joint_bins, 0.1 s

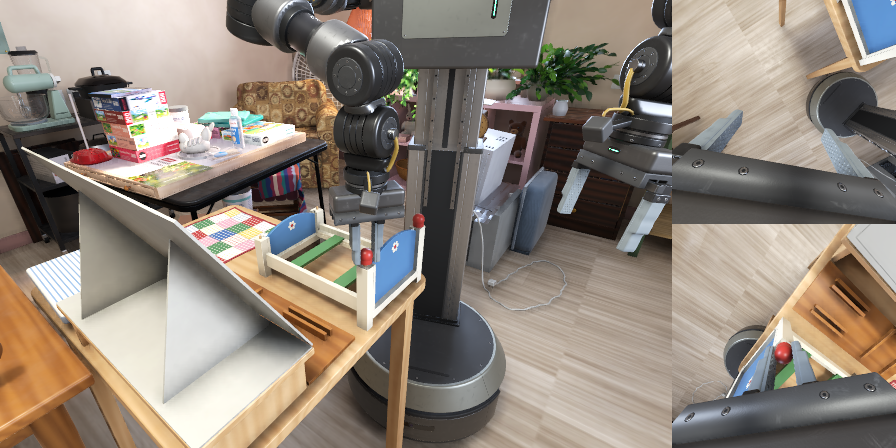R joints 83 8 -111 78 -67 -3 -49, 534 -86 157, 0 0 -100, 50 -86 0, 23. L joints 95 41 -118 115 -57 -7 97, 473 244 231, 8 -15 -99, -89 -45 0, 110. Torso joints 829. Base. Camera 1055 44 491, -84 -29 -46, -31 95 -3

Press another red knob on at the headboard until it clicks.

127 128 128 127 129 128 128 0 128 128 128 128 128 128 128 255 128 128 128 128
